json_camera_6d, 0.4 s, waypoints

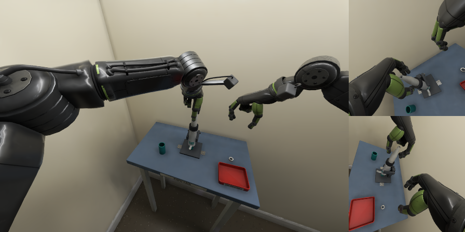R 255 18 443, 0 82 57, -61 -45 65, 54, tips 15 12 125, 24 81 125, 6 81 126, -10 40 66, -22 39 60. L 84 -7 474, 0 82 57, -29 54 -79, 37, tips 15 -21 124, 24 -73 126, 7 -73 125, -10 -40 66, -21 -39 60. Base. Camera 486, 0 -82 -57
{"right": {"position": [0.255, 0.018, 0.443], "rotation": [-0.793, 0.347, -0.500, -0.609, -0.450, 0.654], "gripper": 0.054, "thumb": [0.015, 0.012, 0.125], "index": [0.024, 0.081, 0.125], "middle": [0.006, 0.081, 0.126], "ring": [-0.010, 0.040, 0.066], "little": [-0.022, 0.039, 0.060]}, "left": {"position": [0.084, -0.007, 0.474], "rotation": [0.958, 0.161, -0.238, -0.287, 0.544, -0.788], "gripper": 0.037, "thumb": [0.015, -0.021, 0.124], "index": [0.024, -0.073, 0.126], "middle": [0.007, -0.073, 0.125], "ring": [-0.010, -0.040, 0.066], "little": [-0.021, -0.039, 0.060]}, "base": [0.000, 0.000, 0.000]}

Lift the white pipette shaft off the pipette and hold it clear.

{"right": {"position": [0.259, 0.018, 0.442], "rotation": [-0.787, 0.357, -0.502, -0.616, -0.442, 0.652], "gripper": 0.054, "thumb": [0.015, 0.013, 0.125], "index": [0.024, 0.081, 0.125], "middle": [0.006, 0.081, 0.126], "ring": [-0.010, 0.041, 0.065], "little": [-0.021, 0.039, 0.059]}, "left": {"position": [0.085, 0.012, 0.487], "rotation": [0.958, 0.160, -0.239, -0.288, 0.545, -0.787], "gripper": 0.037, "thumb": [0.015, -0.021, 0.125], "index": [0.023, -0.073, 0.126], "middle": [0.007, -0.073, 0.125], "ring": [-0.010, -0.040, 0.066], "little": [-0.021, -0.039, 0.059]}, "base": [0.000, 0.000, 0.000]}
